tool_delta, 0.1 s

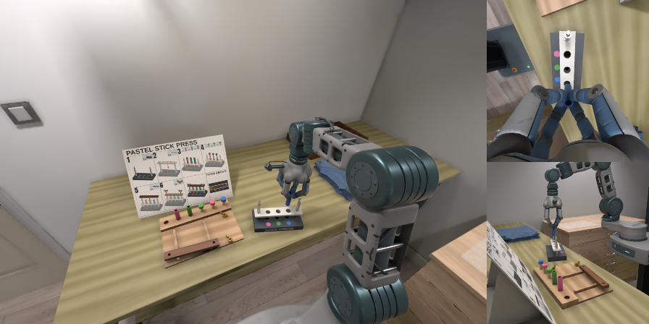R 178 554 527, -1 100 2, 64 -1 77, 12, tips 0 -15 158, 16 0 157, 0 16 158, -15 0 157. Base. Camera 725, 0 61 79, 100 0 0

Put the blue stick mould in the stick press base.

R495504522501498502488t500513493i483500491m500480488r517500491 B500500500
